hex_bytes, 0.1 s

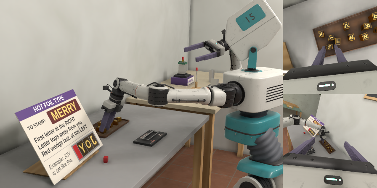R 275 246 1945, -93 22 -30, -35 -26 90, 128. L -186 613 1772, -34 93 12, 50 7 86, 39. Base. Camera 644, 0 23 97, 100 -1 0

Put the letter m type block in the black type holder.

80080080080080080000080C7FB7FC807815804E12800800800
